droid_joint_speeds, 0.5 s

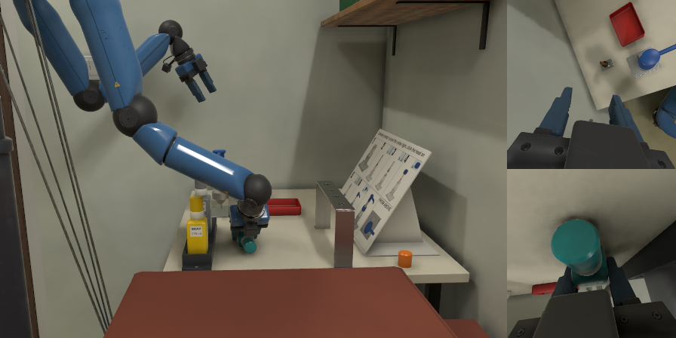R joints 45 8 56 43 -81 61, 411 -336 28, 36 60 -72, -86 51 -1, 44. L joints -20 19 114 0 -103 -58, 568 37 379, 47 -17 -87, -87 -25 -42, 56. Torso joints 829. Base. Camera -353 -1228 466, 65 73 -22, 74 -67 -1

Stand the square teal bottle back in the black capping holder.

[0.00, -0.17, 0.60, -0.02, -0.32, 0.29, 0.58, 0.00, 0.00, 0.00, 0.00, 0.00, 0.00, 0.40, 0.000, 0.000, 0.000, 0.000]
